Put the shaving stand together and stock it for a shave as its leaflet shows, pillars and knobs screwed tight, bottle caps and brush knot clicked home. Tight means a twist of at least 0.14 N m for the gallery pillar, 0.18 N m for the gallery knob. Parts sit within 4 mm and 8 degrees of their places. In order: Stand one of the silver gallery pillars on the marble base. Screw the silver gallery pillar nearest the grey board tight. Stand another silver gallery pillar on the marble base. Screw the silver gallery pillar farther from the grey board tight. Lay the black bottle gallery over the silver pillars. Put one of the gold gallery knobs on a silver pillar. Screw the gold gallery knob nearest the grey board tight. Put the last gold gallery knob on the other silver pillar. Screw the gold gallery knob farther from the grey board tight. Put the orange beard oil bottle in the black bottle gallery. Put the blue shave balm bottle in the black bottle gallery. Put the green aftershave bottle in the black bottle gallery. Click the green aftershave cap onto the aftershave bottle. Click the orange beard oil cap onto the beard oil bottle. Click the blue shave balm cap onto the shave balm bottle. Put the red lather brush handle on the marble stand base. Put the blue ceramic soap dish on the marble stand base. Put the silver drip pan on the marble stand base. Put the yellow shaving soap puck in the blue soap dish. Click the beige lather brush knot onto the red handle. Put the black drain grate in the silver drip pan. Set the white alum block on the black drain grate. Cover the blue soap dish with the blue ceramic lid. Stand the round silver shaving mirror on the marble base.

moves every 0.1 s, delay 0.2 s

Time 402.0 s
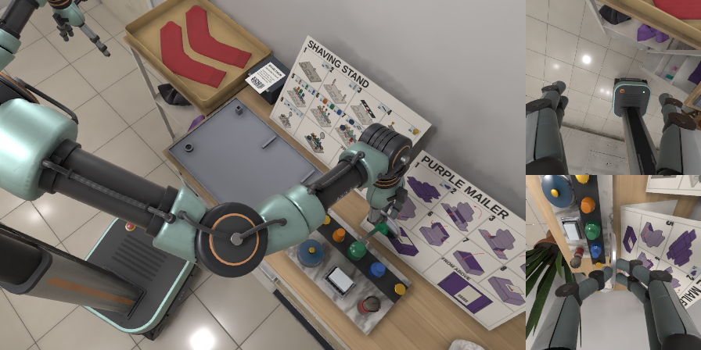C565 R568691315528594480570495572002t500491644i512511646m488509647e486621282 L364708457500600500588500453126t500575645i512426647m488426647e327664388

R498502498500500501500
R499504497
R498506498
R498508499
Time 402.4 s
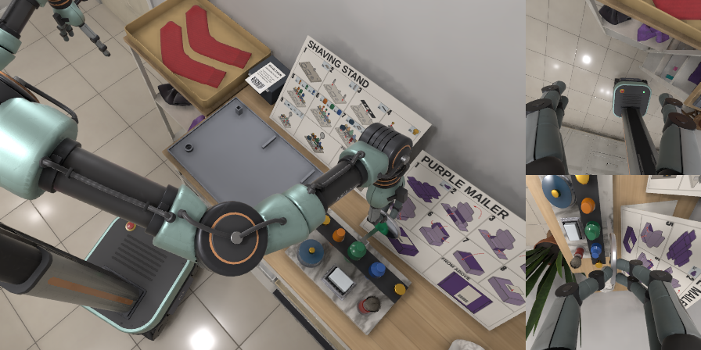C565 R568691314527594480570495572002t500491644i512511646m488509647e486622283 L364708457500600500588500453126t500575645i512426647m488426647e327664388

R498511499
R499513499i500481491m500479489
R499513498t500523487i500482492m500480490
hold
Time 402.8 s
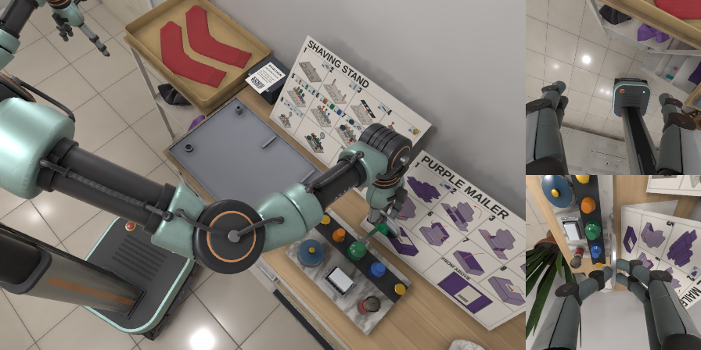C565 R568691315528594480570495572001t500491644i512511646m488509646e486623284 L363708457500600500588500453126t500575645i512426647m488426647e327664388

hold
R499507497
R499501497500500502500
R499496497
